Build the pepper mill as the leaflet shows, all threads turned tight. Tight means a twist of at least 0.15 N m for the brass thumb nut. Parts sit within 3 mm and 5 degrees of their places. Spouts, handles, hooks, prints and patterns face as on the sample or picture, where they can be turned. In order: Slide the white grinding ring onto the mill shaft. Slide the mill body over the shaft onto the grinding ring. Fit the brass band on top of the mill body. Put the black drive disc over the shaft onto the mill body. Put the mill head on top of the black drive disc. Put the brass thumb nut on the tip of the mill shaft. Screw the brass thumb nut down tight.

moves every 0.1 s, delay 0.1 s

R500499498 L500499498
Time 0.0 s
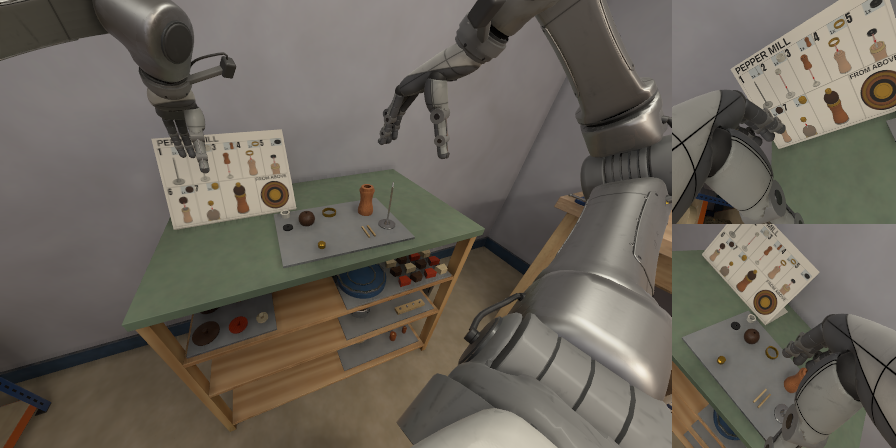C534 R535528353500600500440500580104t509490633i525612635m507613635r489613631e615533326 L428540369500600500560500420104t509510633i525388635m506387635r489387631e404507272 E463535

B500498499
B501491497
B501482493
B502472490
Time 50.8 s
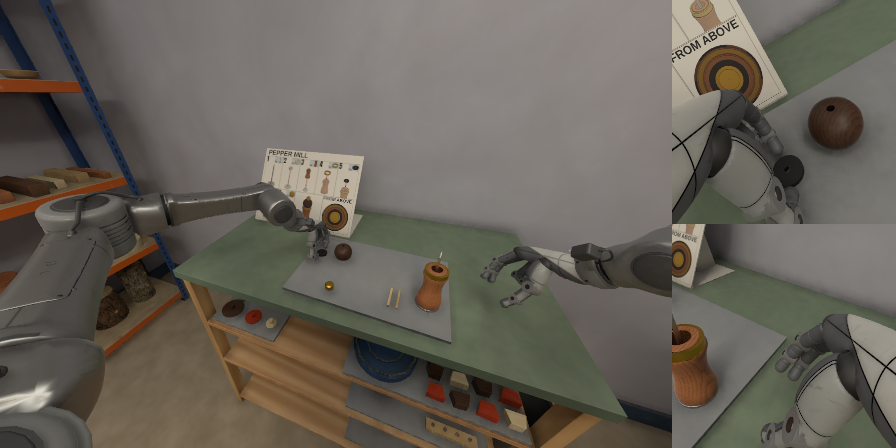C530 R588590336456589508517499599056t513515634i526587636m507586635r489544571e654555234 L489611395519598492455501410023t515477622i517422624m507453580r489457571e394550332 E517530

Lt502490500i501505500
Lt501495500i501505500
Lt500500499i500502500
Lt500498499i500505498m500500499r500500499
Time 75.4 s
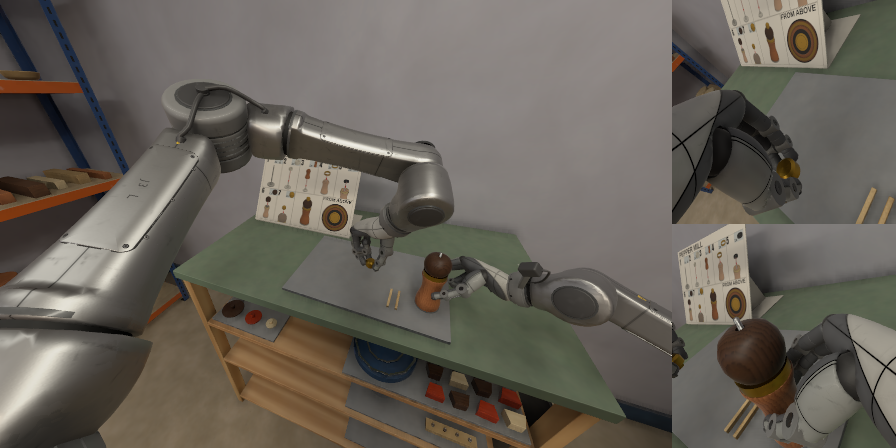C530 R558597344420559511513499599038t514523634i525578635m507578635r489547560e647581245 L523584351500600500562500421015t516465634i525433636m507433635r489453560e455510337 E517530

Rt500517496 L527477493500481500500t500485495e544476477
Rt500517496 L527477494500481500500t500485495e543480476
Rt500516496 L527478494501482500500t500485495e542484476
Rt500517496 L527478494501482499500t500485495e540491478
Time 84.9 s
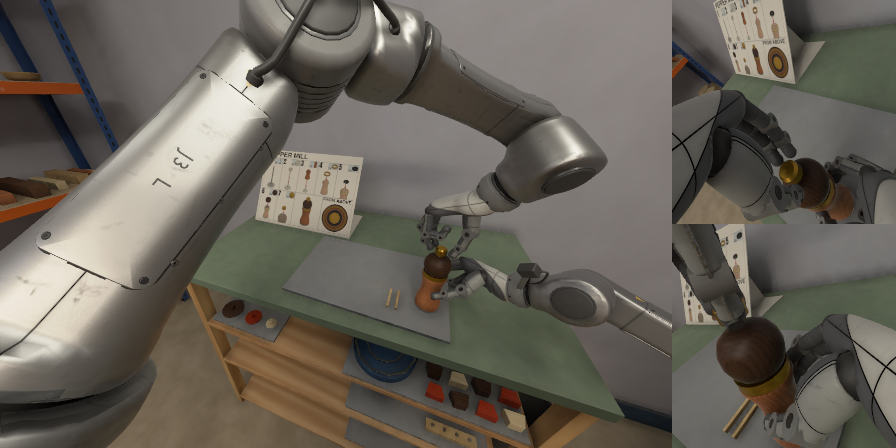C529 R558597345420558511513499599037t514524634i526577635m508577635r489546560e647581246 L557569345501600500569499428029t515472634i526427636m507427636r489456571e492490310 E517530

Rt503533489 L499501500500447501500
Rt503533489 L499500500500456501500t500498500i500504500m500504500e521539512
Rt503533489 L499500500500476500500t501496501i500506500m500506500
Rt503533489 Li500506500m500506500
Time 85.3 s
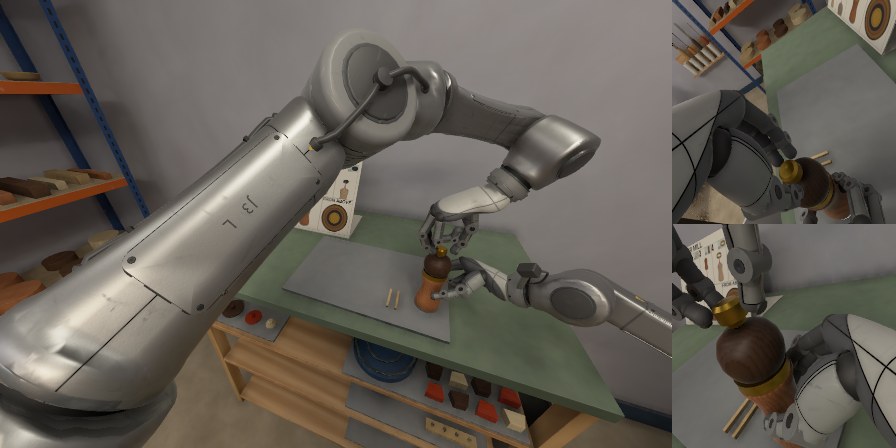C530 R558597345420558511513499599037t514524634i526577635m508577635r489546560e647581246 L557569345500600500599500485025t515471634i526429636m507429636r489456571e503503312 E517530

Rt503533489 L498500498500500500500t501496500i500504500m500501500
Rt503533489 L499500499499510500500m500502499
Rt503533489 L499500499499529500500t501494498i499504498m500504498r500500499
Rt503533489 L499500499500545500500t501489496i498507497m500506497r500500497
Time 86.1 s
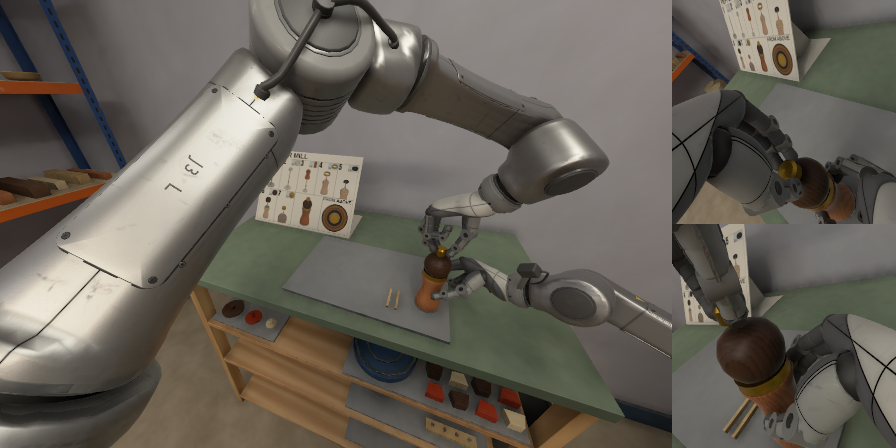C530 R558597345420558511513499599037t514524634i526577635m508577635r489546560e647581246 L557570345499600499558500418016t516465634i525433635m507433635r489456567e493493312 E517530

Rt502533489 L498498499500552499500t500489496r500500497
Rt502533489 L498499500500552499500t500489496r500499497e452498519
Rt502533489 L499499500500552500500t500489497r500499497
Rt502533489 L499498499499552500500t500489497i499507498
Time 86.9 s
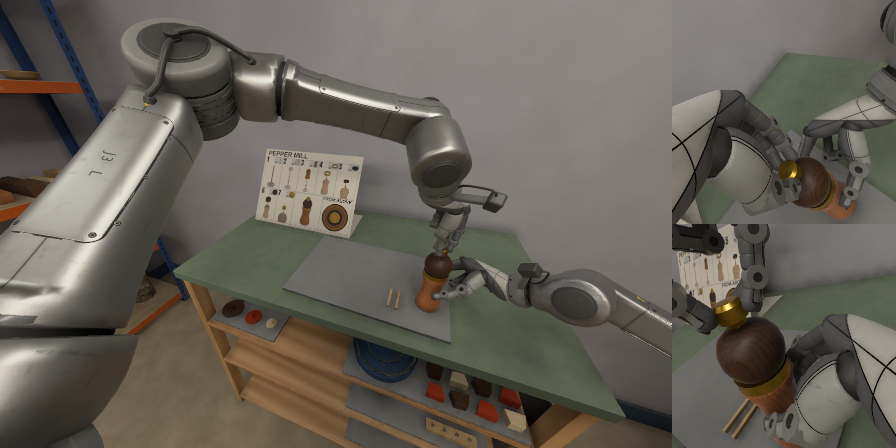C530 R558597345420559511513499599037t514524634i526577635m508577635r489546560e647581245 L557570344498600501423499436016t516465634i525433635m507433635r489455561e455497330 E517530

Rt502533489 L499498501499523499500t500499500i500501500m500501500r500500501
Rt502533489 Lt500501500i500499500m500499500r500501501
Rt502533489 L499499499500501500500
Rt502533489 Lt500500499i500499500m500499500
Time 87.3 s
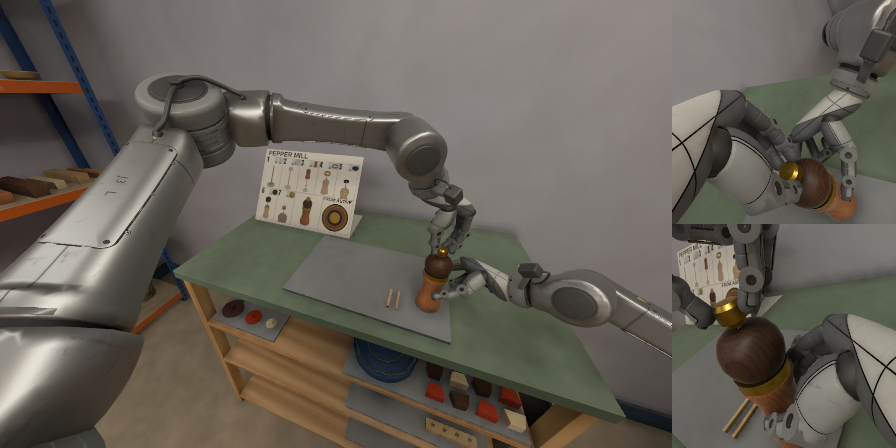C530 R558597345420559511513499599037t514524634i526577635m508577635r489546560e647581245 L557569345499600501408500462019t516468634i526432635m507432635r489455562e448508337 E517530

Rt502533489 Lt500500499i500498500m500499500
Rt502533489 Lt500503500i500497500m500496500
Rt502533489 Li500497500m500497500
Rt502533489 Li500497500r500500502
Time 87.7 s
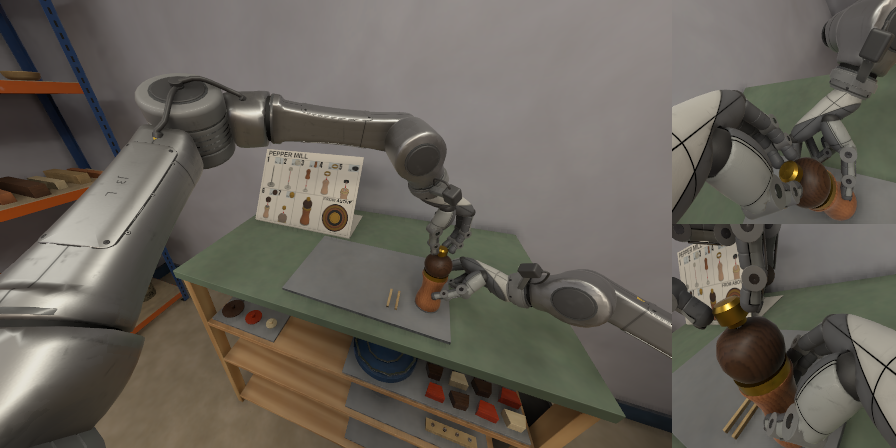C530 R558597345420558511513499599037t514524634i526577635m508577635r489546560e647581245 L557569345499600501407499462023t515469634i526430635m507429635r489455562e448508337 E517530

Rt502533489 Lm500499500r500501505
Rt502533489 Lt500501500r500501506
Rt502533489 Lm500499500r500501506
Rt502533489 Lr500500504
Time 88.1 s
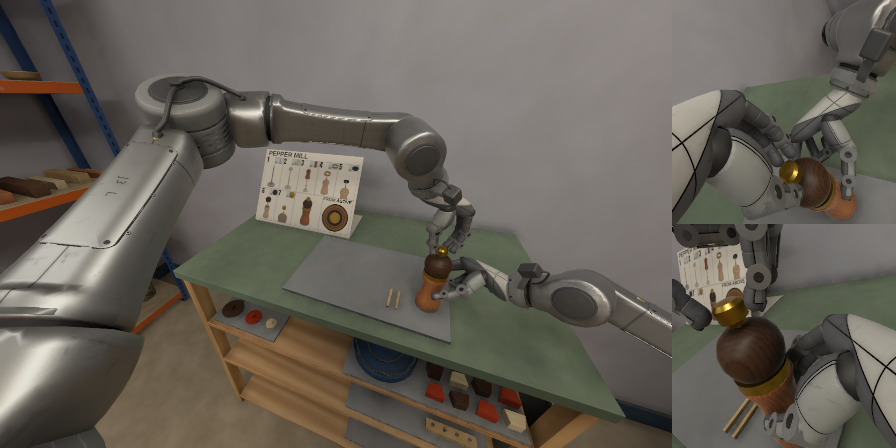C530 R558597345420558511513499599037t514524634i526577635m508577635r489546560e647581245 L557569345499600500407499462027t515471634i526428635m507428635r489456567e448508337 E517530

Rt502533489 Lr500500503
Rt502533489
Rt502533489 L499500499t500498500i500503500m500503500
Rt502533489 L499501499499500499500t501496500i500505500m500504500
Rt502533489 L499501500i500505500m500504500
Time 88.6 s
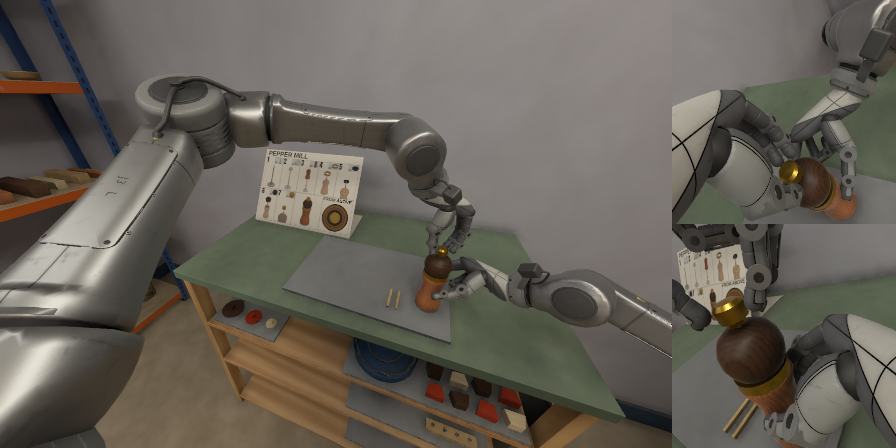C530 R558597345420558511513499599037t514524634i526577635m508577635r489546560e647581245 L557570345499600500407499462026t515471634i526428635m507428635r489456571e448508337 E517530

Rt502533489 L498501500500501499500t500497500i500505500m500505500
Rt502533489 Lt500497500
Rt502533489 L499500500500500500500t500497499i500502499m500501499
Rt502533489 L499500500500499500500t500498499i500501499m500500499
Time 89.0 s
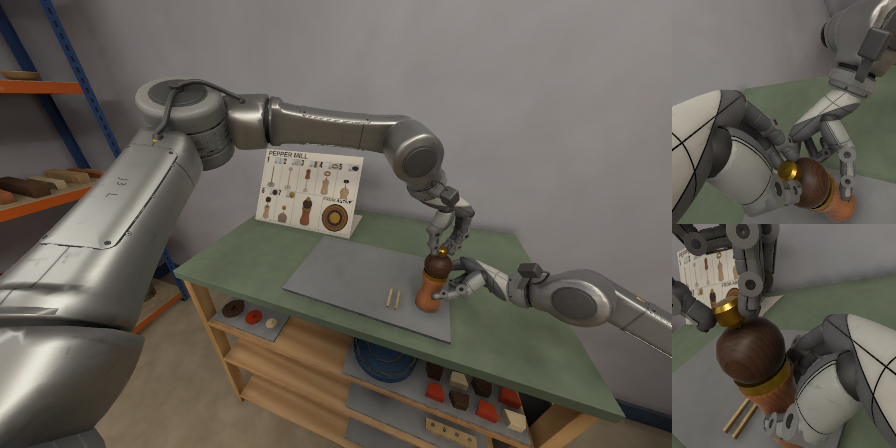C530 R558597345420558511513499599037t514524634i526577635m508577635r489546560e647581245 L557570345500600500407500463018t516467634i526433636m507432636r489456571e447509337 E517530

Rt502533489 Lt500501500i500499500
Rt502533489 Lm500499500
Rt502533489 Lt500501500i500499500
Rt502533489 Lt500501500i500498500m500499500
Rt502533489 Lt500502500m500498500
Rt502533489 Lt500503500i500496500m500496500
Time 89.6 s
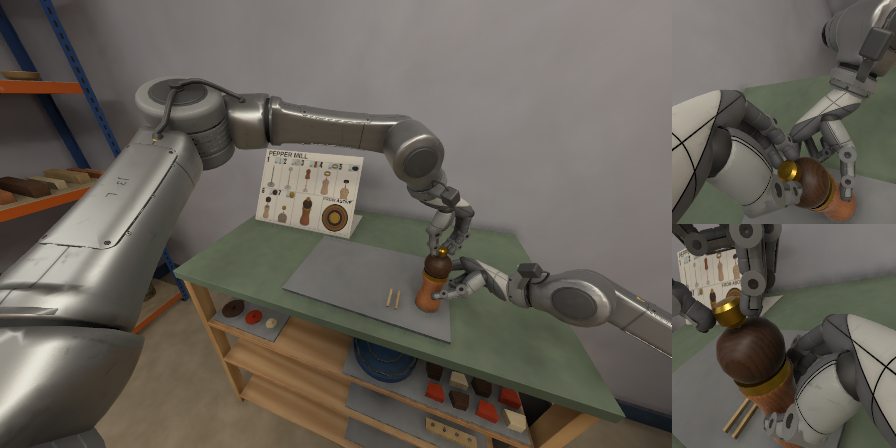C530 R558597345420558511513499599037t514524634i526577635m508577635r489546560e647581245 L557570345500600500407500462022t515469634i526431636m507431635r489456571e447509337 E517530

Rt502533489 Li500496500
Rt502533489
Rt502533489
Rt502533489 L499499499500490500500
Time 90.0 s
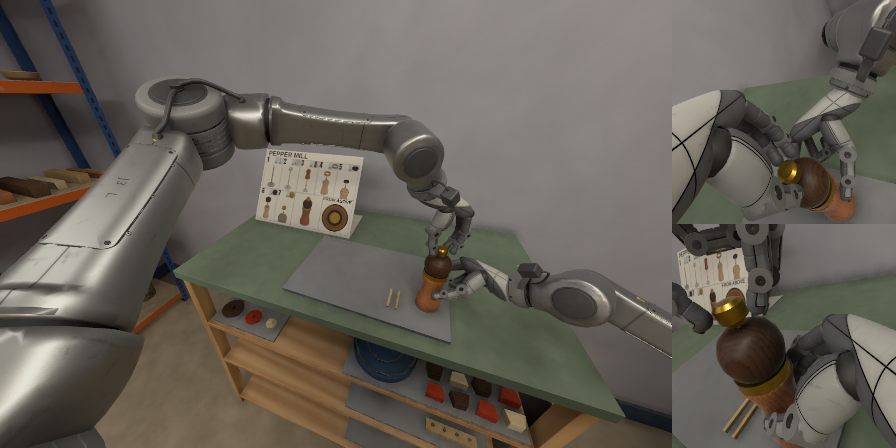C530 R558597345420558511513499599037t514524634i526577635m508577635r489546560e647581245 L557570345500600500407500462028t515471634i526427636m507427635r489456571e447509337 E517530

Rt502533489 L499500499500471500500
Rt502533489 L500499498500455500500
Rt502533489 L500498498500448500500e543455466
Rt502533489 L500498500501446500500
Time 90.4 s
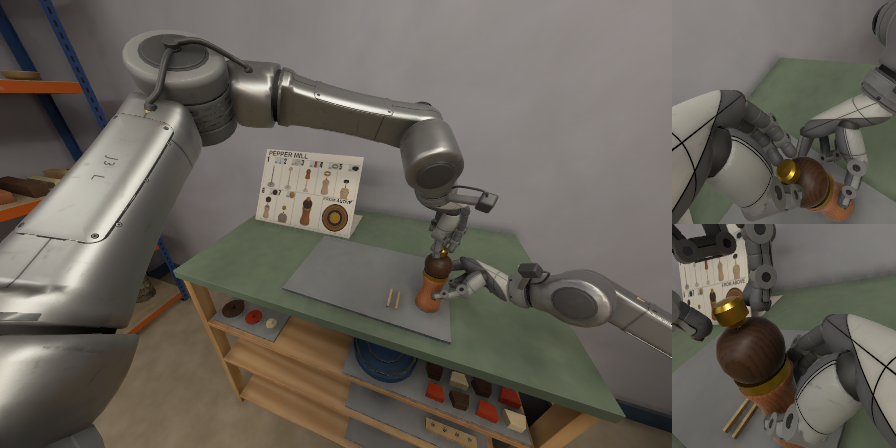C530 R558597345420559511513499599037t514524634i526577635m508577635r489546560e647581245 L557570344500600499432500426028t515471634i526427636m507427635r489456571e453499331 E517530

Rt502533489 L500499500501446501500
Rt502533489 L499499500501446501500
Rt502533489 L499499500501447501500e555496475
Rt502533489 L499499500501447501500
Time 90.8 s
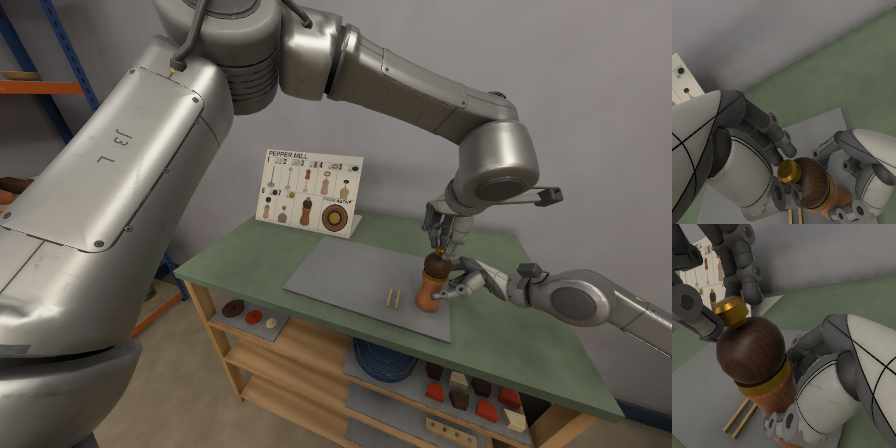C530 R558597345420558511513499599037t514524634i526577635m508577635r489546560e647581246 L557570345501600500501500400028t515471634i526427636m507427635r489456571e473488319 E517530

Rt502533489 L500500499500447501500
Rt502533489 L500500499500446501500
Rt502533489 L500500500500446501500
Rt502533489 L500500500500447501500
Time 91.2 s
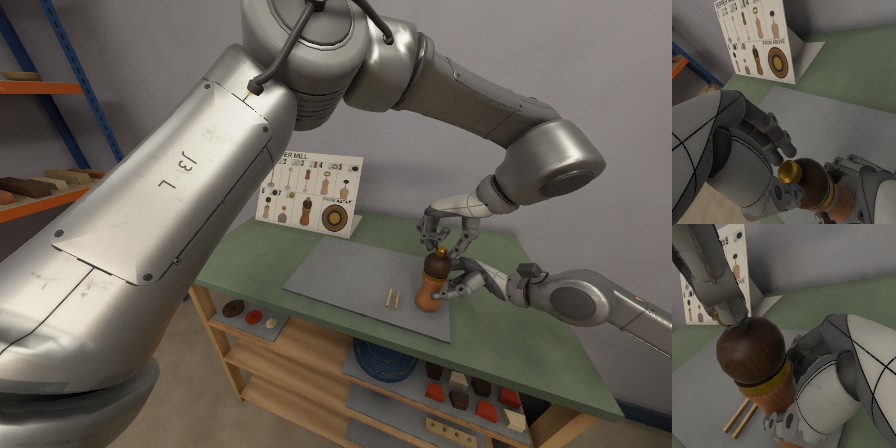C530 R558597345420558511513499599037t514524634i526577635m508577635r489546560e647581246 L557570345500600500570500428028t515471634i526427636m507427635r489456571e491492313 E517530

Rt502533489 L499501500500447500500
Rt502533489 L499501499500457500500t500497500i500504500m500503500e524531503
Rt502533489i499482495 L499500499499476500500t501495500i500506500m500504500
Rt502533489 L499499499499493500500i500506500m500504501
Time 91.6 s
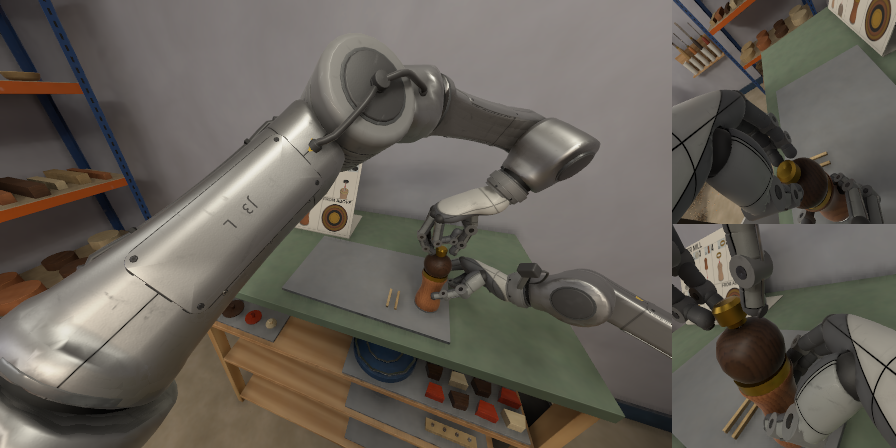C530 R558597345420558511513499599037t514524634i526577635m508577635r489546560e647581245 L557570345500600501599500485025t515470634i526429636m507428635r489456571e503504313 E517530

Rt502533490 Lt501497500i500505499m500504500
R498504499t502533490 L498500499500511500500t500497501i499501500m500505500
Rt502533490 L499500499500530500500t500499499i499502499m500502499
Rt502533489i497483495 L499499498500545500500t500494498i499504499m500503499r500500499
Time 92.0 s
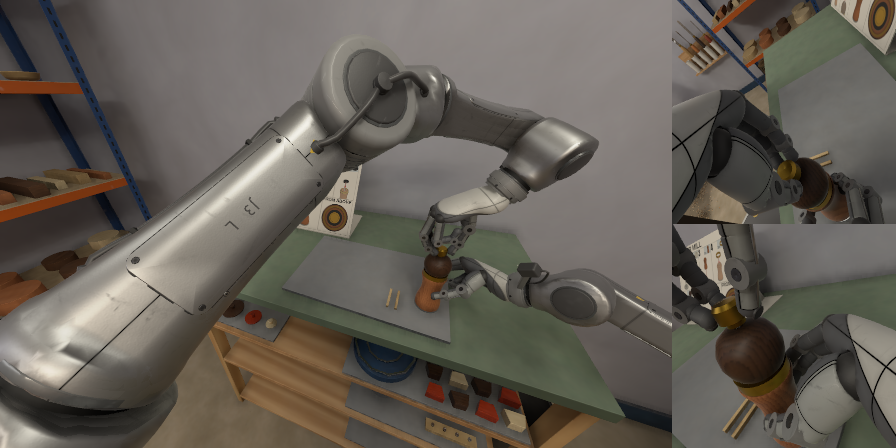C530 R558597345420558511513500599037t514524634i527577635m508577635r489546560e647581245 L557570345500600500597500477018t516467635i526433636m507432636r489456571e503504313 E517530

Rt502533489 L498499499500551500500t501488496i499508498m499505498r500500497
Rt502533490 L498499499500553500500t501487496m499506497
Rt502533490 L498499499500553499500t501487497i499508498r500500497e463476505
Rt503533490 L498499499500553499500t501487496m500505498r500500497
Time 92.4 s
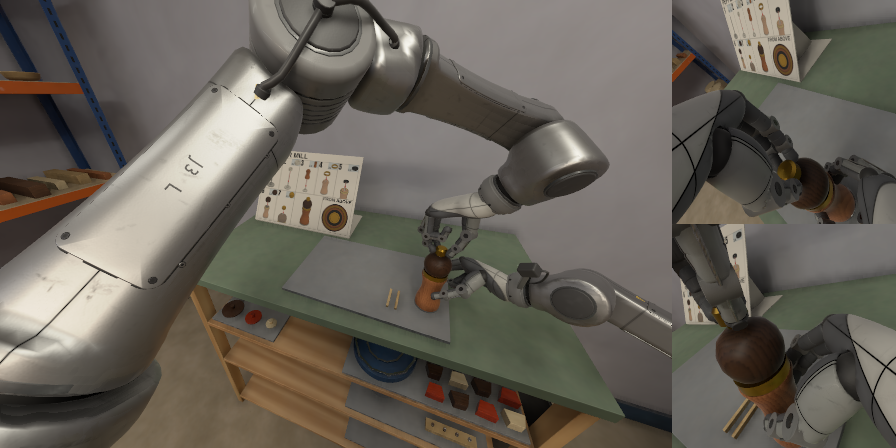C530 R558597345420558511513499599037t514524634i527577635m508577635r489546560e647581246 L557570345499600500558501418016t516466634i526434635m506433635r489456568e493493312 E517530

Rt503533490 L498499499500552499500t501487497r500500497
Rt503533490 L498499500500552500500t500487496r500500497
Rt503533490 L498499500500552500500t500487496r500499497
Rt503533490 L498499500499553499500t500488496r500499497e449515528
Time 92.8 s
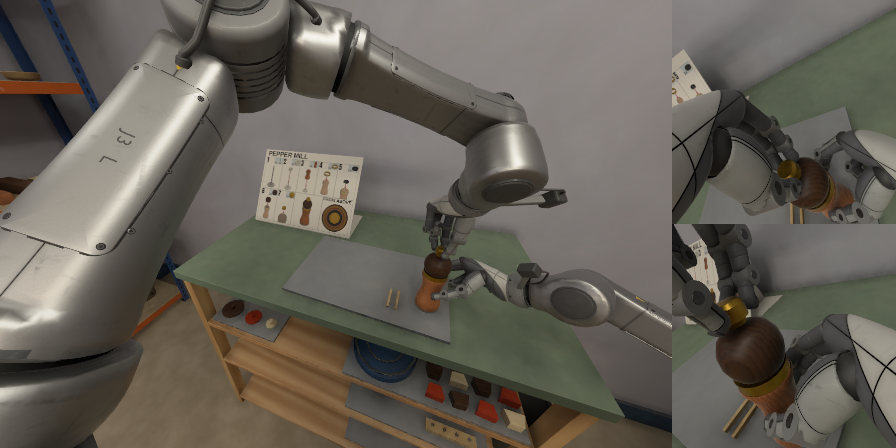C530 R558597345420559511513499599037t514524634i527577635m508577635r489546560e647581246 L557570344499600501487501401016t516465634i526434636m506433635r489456564e475488318 E517530

Rt503533490 L498499500499553499500t500488496r500499497
Rt503533490 L498500501499552499500t500488496
Rt503534490 L498500501499552499500t500488496r500499498
Rt503534490 L498499502499543499500t500493498i499505499m500503499r500499500
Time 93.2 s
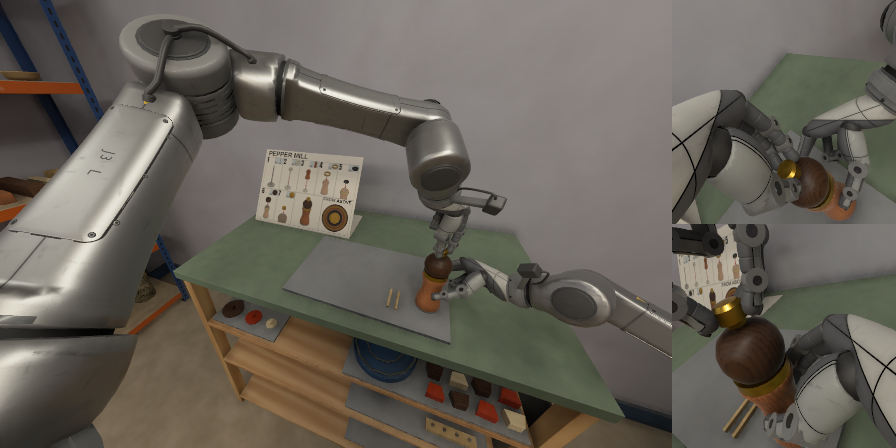C530 R558597345420559511513499599037t514524634i527577635m508577635r489546560e647581245 L557570344499600501423500436016t516465634i526434636m506433635r489455561e455496329 E517530

Rt503534490 L499499502499524499500t500499500i500501500m500501500r500500501
Rt503534490m498484495 Lt500501500i500499500m500499500
Rt503534489
Rt503534489 Li500499500m500498500
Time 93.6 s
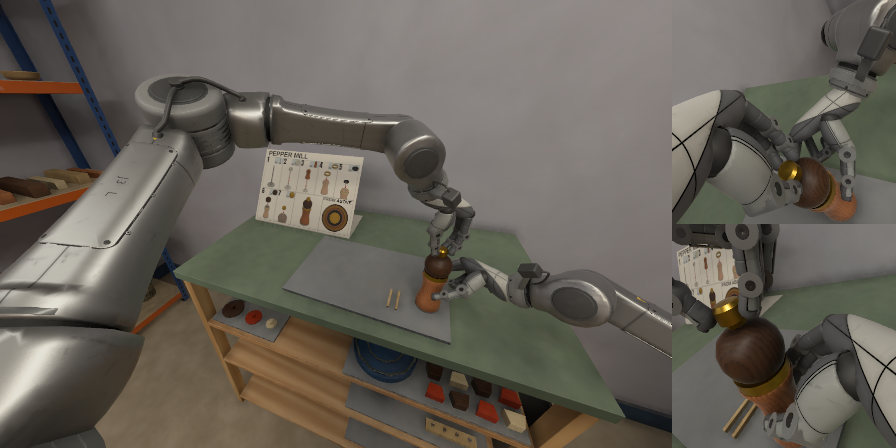C530 R558597345420559511513499599037t514524634i527577635m507577635r489546560e647581245 L557570345500600501407500462019t516468634i526433636m506432635r489455562e448508337 E517530

Rt503533489 L498500500t500500499i500498500
Rt503533489 Lt499503500i500496500m500496500
Rt503533489 Lt499504500
Rt503533489 Lt500503500i500496500r500501502
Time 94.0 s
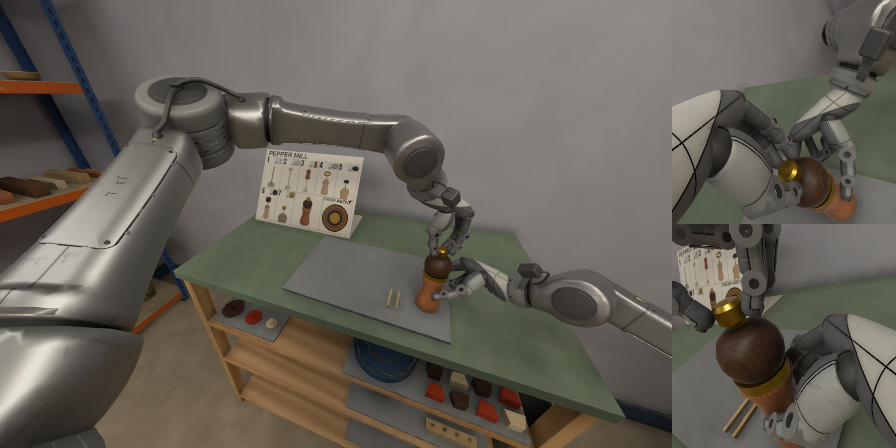C530 R558597345420559511513499599037t514524634i526577635m507577635r489546560e647581245 L557570345500600500408500462024t515469634i526430636m506429635r489455562e448509337 E517530

Rt503533489 Lt500501500m500499500r500501505
Rt503533489 L499499500500491500500r500501506
Rt503533490 L499500499500471500500r500501506
Rt503533490 L500499498500455500500r500501504e532453469
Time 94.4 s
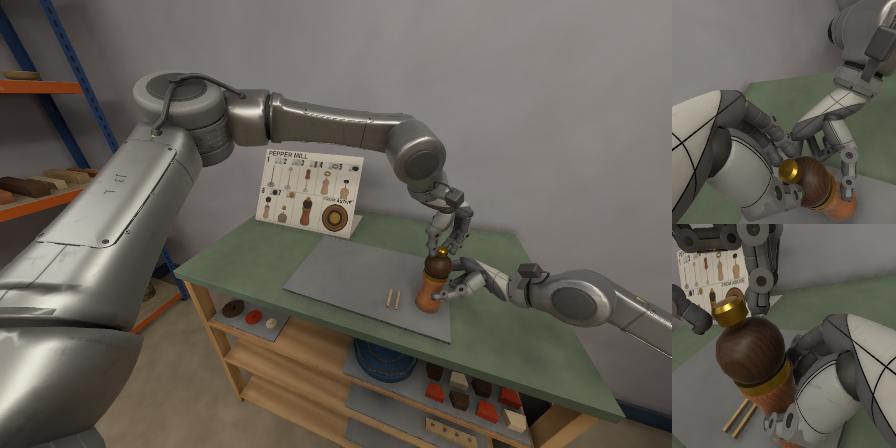C530 R558597344420559511513499599037t514524634i526577635m507577635r489546560e647581245 L557570345500600500411500454028t515471634i526427636m506428635r490456567e448507336 E517530

Rt503534490 L501498498500448500500i499500499r500500503
Rt503533489 L500498499501446500500
Rt503533489 L500499501501446500500
Rt503533489 L499499500501446501500e556487472
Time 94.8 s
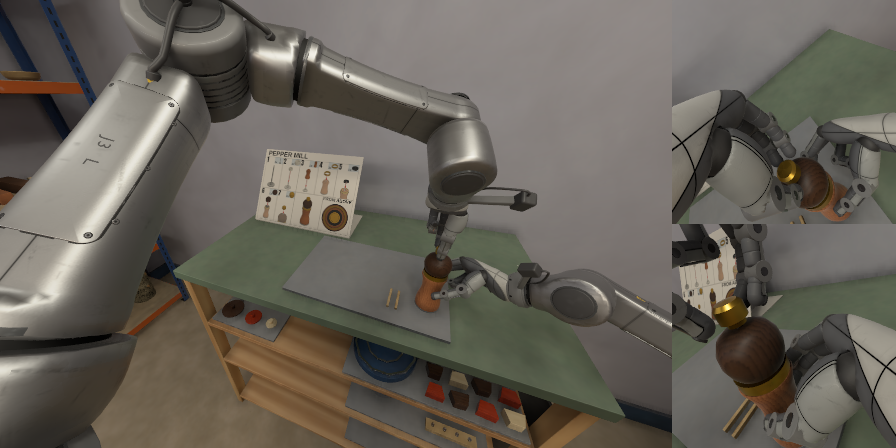C530 R558597345420559511513499599037t514524634i527577635m507577635r489546560e647581246 L557570344501600499464500407028t515471634i525427635m506427635r489456571e463490324 E517530

Rt503533489 L499499500501447501500
Rt503533489 L500499499501447501500
Rt503533489 L500500500501447501500
Rt503533489 L500500500500446501500e548521488
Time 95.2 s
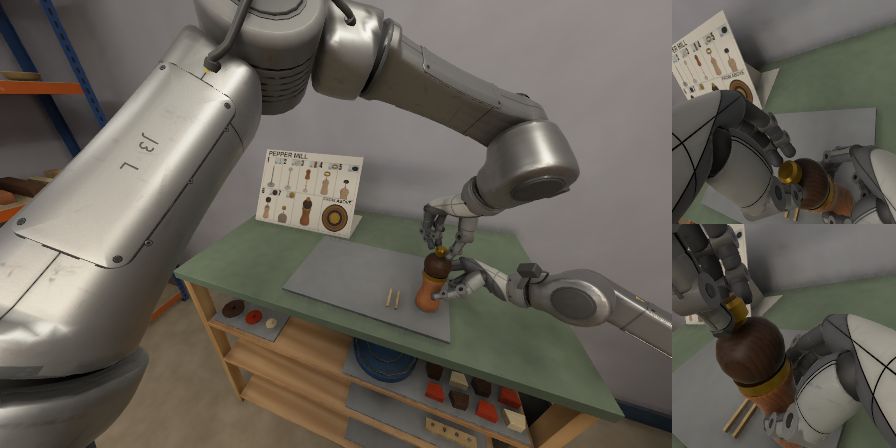C529 R558597345420559511513499599037t514524634i527577635m507577635r489546560e647581246 L557570345501600500538500407028t515471634i525427635m506427635r489456571e483488314 E517530

Rt503533489 L499500500500446501500
Rt503533489 L500500499500447501500
Rt503533489 L499500500500447500500
Rt503533489 L499501499500457500500
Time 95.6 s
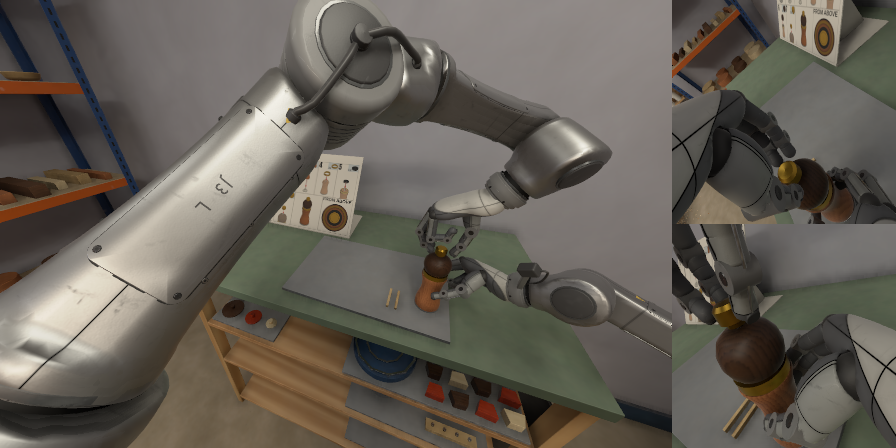C530 R558597345420559511513499599037t514524634i527577635m507577635r489546560e647581246 L557570345500600501591500458028t515471634i525427635m506427635r489456571e499497311 E517530

Rt503533489 L499500499499476500500
Rt503533489 L499500499
Rt503533489
Rt503533489
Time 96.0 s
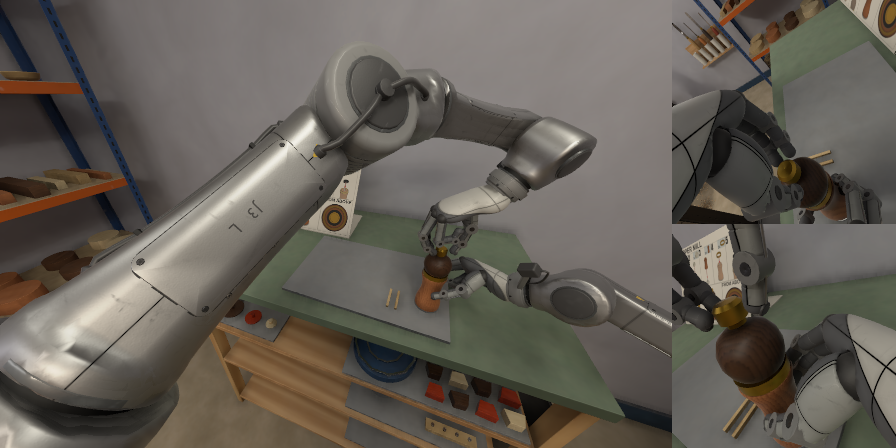C530 R558597345420559511513499599037t514524634i527577635m507577635r489546560e647581246 L557570345500600500599500488028t515471634i525427635m506427635r489456571e504505313 E517530

Rt503533489 Lt500498500i500502500m500503500
Rt503533489 L498500499t501497500i500503500m500505500
Rt503533489 L498501499i500503500
Rt503533489 L498500499500501500500t500497500i500503500m500505500
Rt502533489 L499500499500510500500i500503501
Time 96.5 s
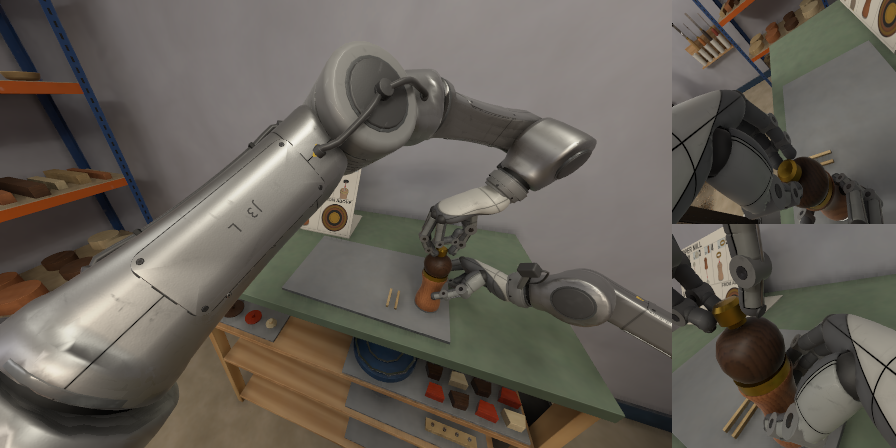C530 R558597345420559511513499599037t514524634i527577635m507577635r489546560e647581246 L557570345500600500599500488022t515469634i525429635m506432635r489456571e504505313 E517530

Rt502533489 L499500499500529500500t500497501i500503501m501500500
Rt502533489 L499499499500545500500t500501500i500499500m500501499
Rt502533489 L498499499500552500500t500496499i500502499m500504499r500500499
Rt502533489 L498499499500553500500t501491497i499505498m500507498r500500497
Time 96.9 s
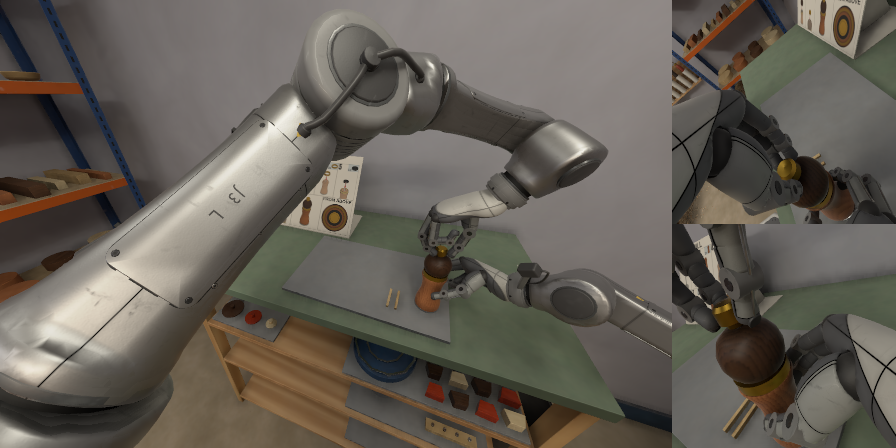C530 R558597345420559511513499599037t514524634i527577635m507577635r489546560e647581246 L557571344500600500589500454019t516467634i525431636m507432636r489456571e500499312 E517530

Rt502533489 L499499500500553499500t501487496i499506498m500508497
Rt502533489 L499499500500552499500t501488496r500500497
Rt502533489 L499498500500552499500t501488497i499506499m500508497r500500497
Rt502533489 L499498499500552500500t501488497r500500497e453497519
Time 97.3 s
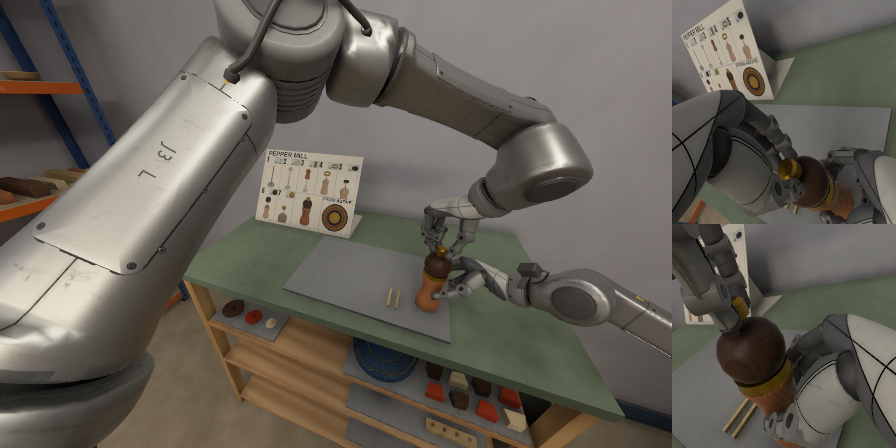C530 R558597345420559511513499599037t514524634i526577635m507577635r489546560e647581246 L557571345500600500533500406016t516466633i525432635m507434635r490456568e484489315 E517530

Rt502533489 L499499499499552500500t501488497i499506498r500500497
Rt502533490 L498499499499552499500t501488497r500499497
Rt502533490 L498499500499553499500t501488497r500499497e450525530
Rt502533490 L498499500500553499500t501488496r500499497
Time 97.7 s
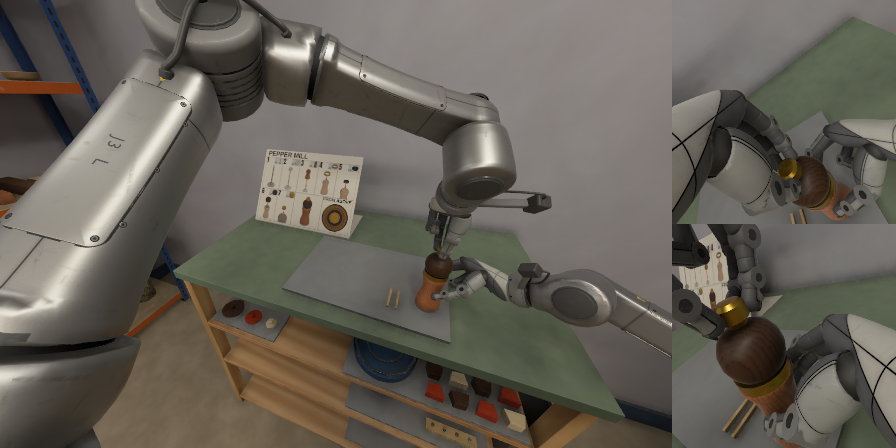C530 R558597345420559511513499599037t514524634i527577635m507577635r489546560e647581245 L557571344499600500460500408016t516466634i525432635m507434636r490456564e464491324 E517530

Rt502534490 L499499499500553499500t501488496
Rt502534489 L499499500499543499500t500493498i500503499m500505498
Rt502534489 L498499501499523499500t500499500i500501500m500501500r500500501
Rt502534489 Lt500501500i500499500m500499500
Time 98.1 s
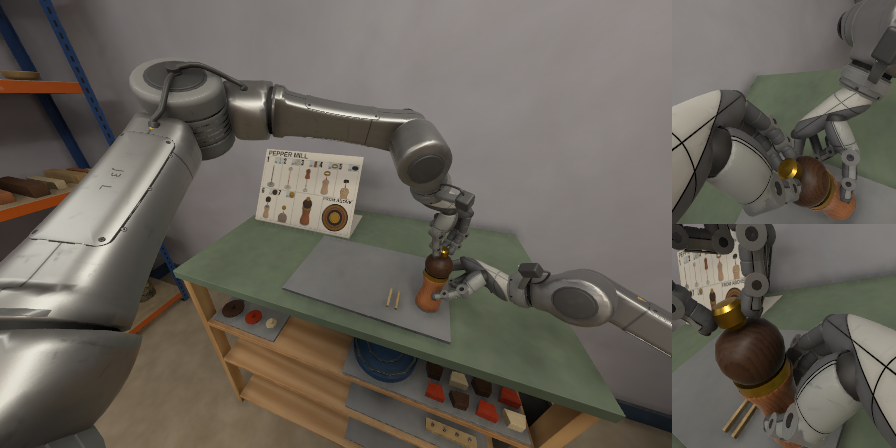C530 R558597344420559511513499599037t514524634i527576635m507577635r489546560e647581245 L557570344499600500410500456017t516466634i525432635m507434636r489455561e449507336 E517530

Rt502534489 L499498497500501500500
Rt502534489 L499499498i500499500m500499500
Rt502534490 L499500500t500501500i500498500
Rt502534489 Lt499504500i500496500m500497499
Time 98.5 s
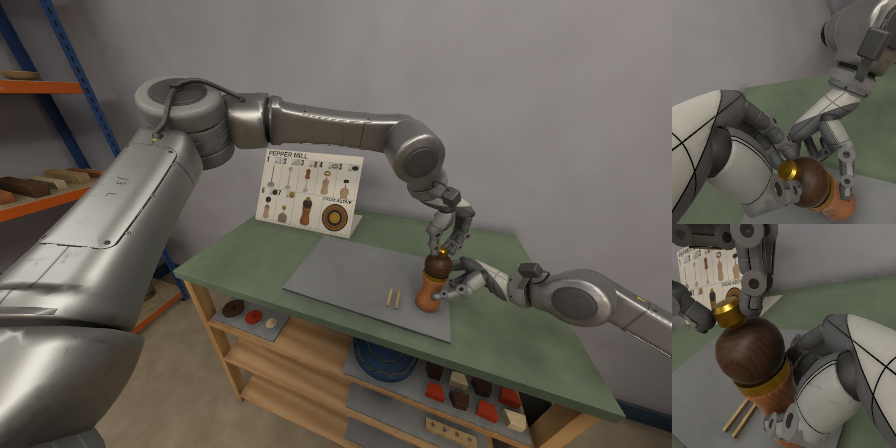C530 R558597345420559511513499599037t514524634i527576635m507577635r489546560e647581245 L557570344500600500407500462020t516467634i525431635m507431636r489455562e447509337 E517530

Rt502534489 Lt499505500i500497500m500496499
Rt502534489 Lt500502500i500499500
Rt502534489 Lm500497500r500501504
Rt502534489 L499500500500490500500m500499500r500501506
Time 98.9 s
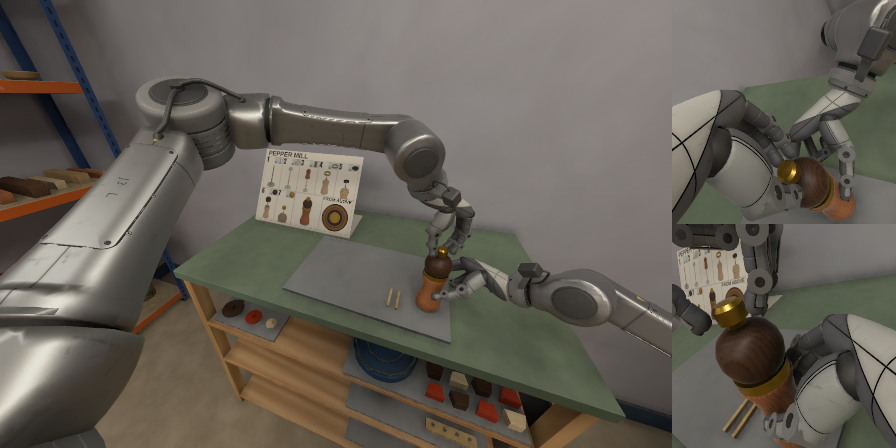C530 R558597345420559511513499599037t514524634i527576635m507577635r489546560e647581245 L557570344500600500407500462028t515472634i525428635m507428635r489455562e448509337 E517530

Rt502534489 L499500499500471500500r500501506
Rt502534489 L499499498500455500500t500501500i500499500r500501505e532453471
Rt502534489 L500498498501448500500
Rt502534489 L500498500501446500500
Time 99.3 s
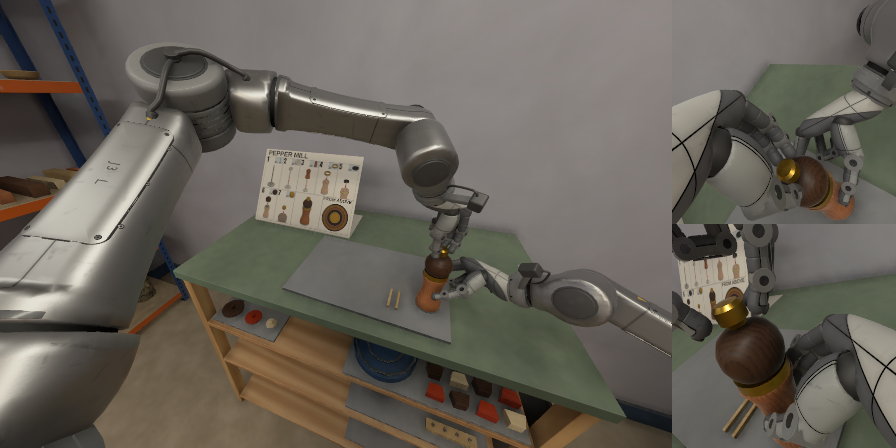C530 R558597344420559511513499599037t514524634i527577635m507577635r489546560e647581245 L557571344500600499426499433028t515471634i525428635m507427635r490457569e454499331 E517530

Rt502534489 L500499501501446500500r500500501
Rt502534489i497482495 L500499501501447501500e555488472
Rt502534489 L500499500501447501500
Rt502534489 L500499499501446501500
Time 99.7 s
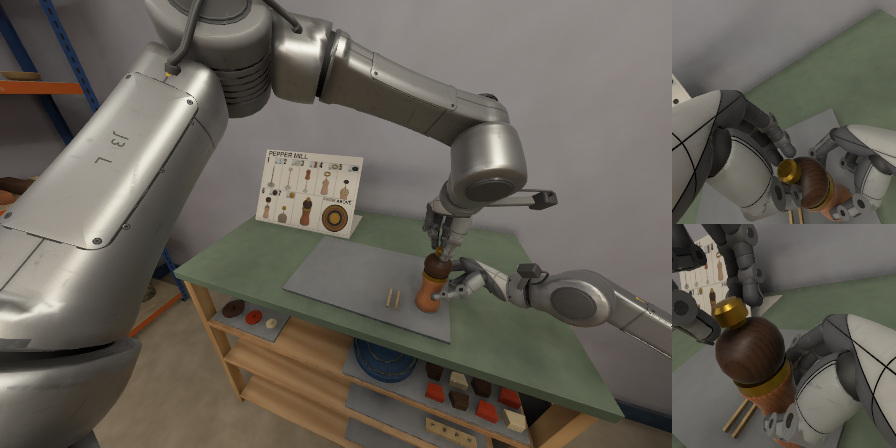C530 R558598345420559511513499599037t514524634i526576635m507577635r489546560e647581245 L557571345501600499492499400029t515472634i525427635m507427635r490457571e473488319 E517530

Rt502534489 L499500499500446501500
Rt502534489 L499500499500447501500
Rt502534489 L499500500500447501500e542526493
Rt502534489 L499500500500447501500
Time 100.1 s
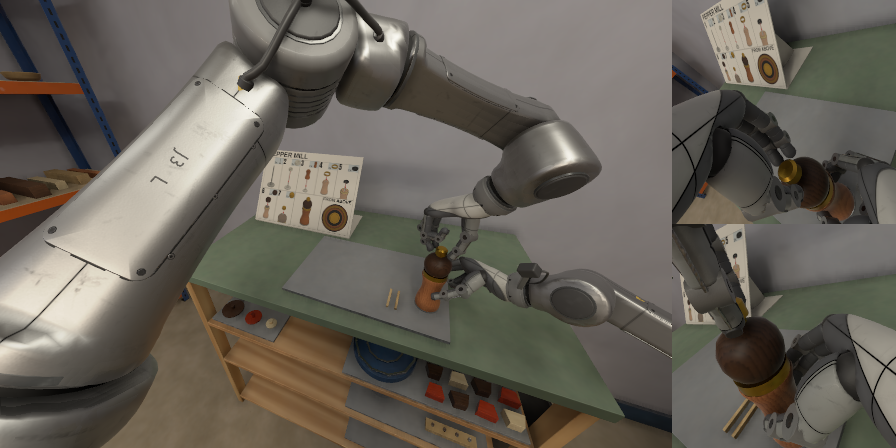C530 R558597345420559511513499599037t514524634i526577635m507577635r489546560e647581246 L557570345501600500562500422029t515472634i525427635m507427635r490457571e491492313 E517530

Rt502534489 L500500500500447500500
Rt502534489 L500500500500457500500t500498500i500502500m500503500
Rt502534489 L499500500500477500500t501496500i500504500m500505500
Rt502534489 L498500499i500504500m500505500
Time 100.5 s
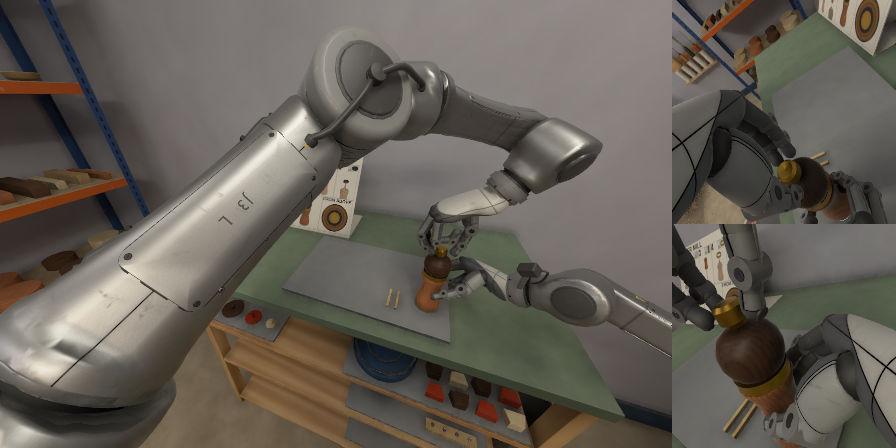C530 R558597345420559511513499599037t514524634i526576635m507577635r489546560e647581246 L557570345500600500598500481028t515471634i525427635m507428635r490457571e503504313 E517530

Rt502534489 Lt501497500i500504500m500505500
Rt502534489 L499500499499510500500t500497500i500504500
Rt502534489 L499500500499529500500t500500501m500501499
Rt501534489m500484495 L499499499500545500500t500497499i500501499m500502498
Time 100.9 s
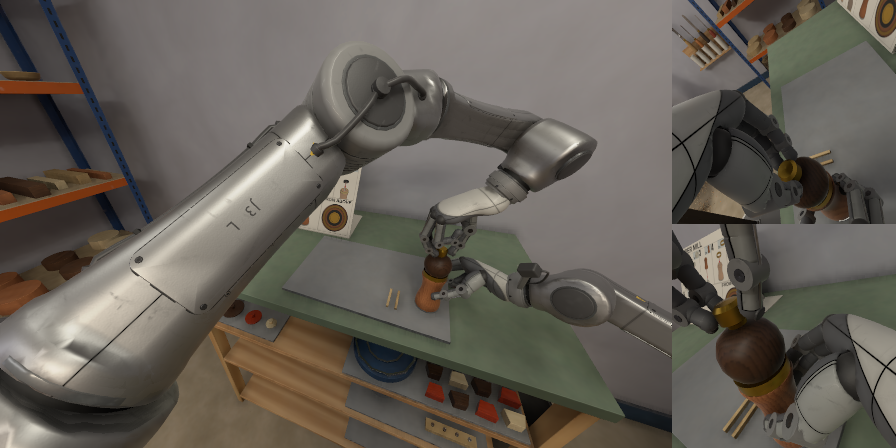C530 R558597345420559511513499599037t514524634i526577635m507577635r489546560e647581245 L557570345500600500599500483019t516468634i526432635m507433636r490457571e503505314 E517530

Rt501534489 L498499499501552500500t501491497i499504498m500505498r500500497e474468495
Rt501534489 L499498499500553500500t501486496i499505498m499507498
Rt501534489 L499498499500553500500t501488496r500500497
Rt501534489 L498499500500552499500t501488497i499506499r500500497
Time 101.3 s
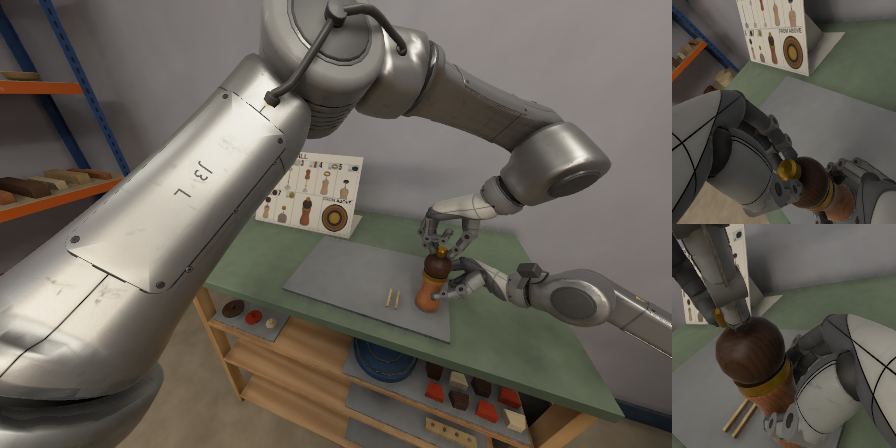C530 R558597345420559511513499599037t514524634i526577635m508577635r489546560e647581246 L557571345499600500565500424017t516466634i525433635m507434635r490457569e493493312 E517530

Rt501534489 L498498499500552499500t500489497m500506498r500500497e455489515
Rt501534489 L498499499500552499500t500489497r500500497
Rt501534489 L498499499499552500500t500488497r500499497
Rt501534489 L498499500499552500500t500489497r500499497e449516528
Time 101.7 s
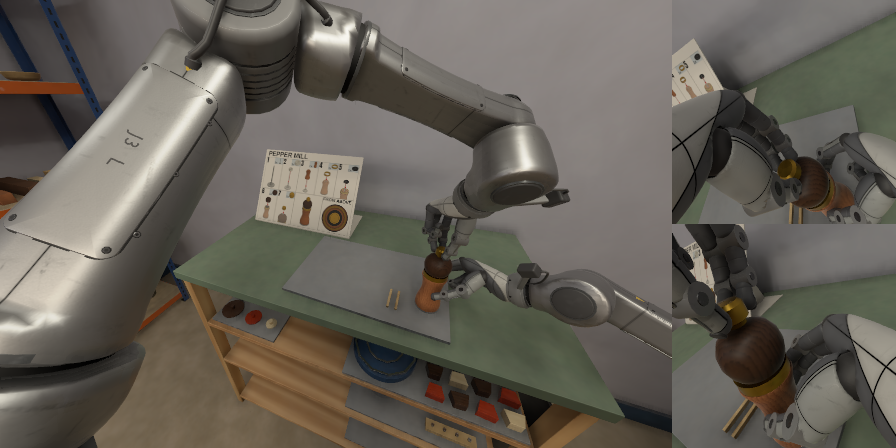C530 R558598345420559511513500599037t514524634i526577635m508577635r489546560e647581246 L557571344500600501496501400016t516466634i525433635m506434635r490457565e475488318 E517530

Rt501534489 L498499500499552499500t500489497i499507498r500499497
Rt501534489 L499499500499552499500t500489496
Rt501534489i498483496 L498500500499552499500t500489496r500499498
Rt501534489 L499499501499543499500t500494499i500504499m500504499r500499500
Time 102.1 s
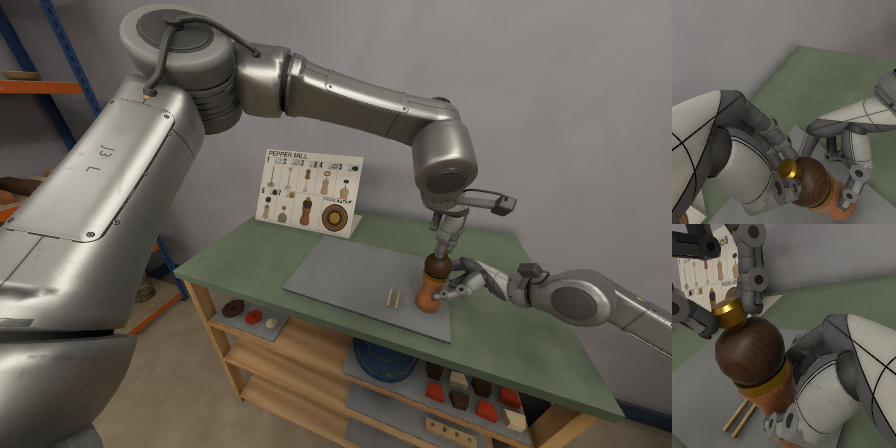C530 R558597345420559511513499599037t514524634i526576635m508577635r489546560e647581245 L557571344499600501429500429016t516465634i525433635m506434635r490456562e455497330 E517530

Rt501534489 L498499501499523499500t500499500i500501500m500501500r500500501
Rt501534489 Lt500501500i500499500m500499500
Rt501534489 L499499499499501500500
Rt501534489 Li500499500m500499500
